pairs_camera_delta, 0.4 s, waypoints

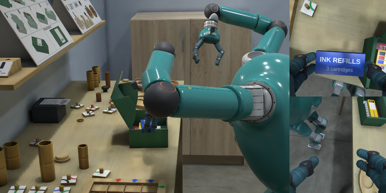R 268 -153 1948, -13 95 -28, -99 -15 -4, 69, tips 0 -44 145, 12 42 147, -12 43 147. L 12 87 1481, -21 95 22, -8 -24 97, 84, tips 0 55 146, 12 -46 147, -12 -46 147. Base. Camera 635, -3 -96 -29

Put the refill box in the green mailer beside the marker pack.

R: position x=-1 y=+0 z=+1 rotation rx=+0.1 ry=-0.4 rz=+0.3 thumb thumb_x=+0 thumb_y=+0 thumb_z=+0 index index_x=+0 index_y=+0 index_z=+0 middle middle_x=+0 middle_y=-1 middle_z=+0 | L: position x=+16 y=-18 z=+82 rotation rx=+0.0 ry=+0.7 rz=-0.2 grip=-15 thumb thumb_x=+0 thumb_y=-11 thumb_z=+0 index index_x=+0 index_y=+10 index_z=+0 middle middle_x=+0 middle_y=+8 middle_z=+0 | base forward=+0 left=+0 turn_left=+0.0
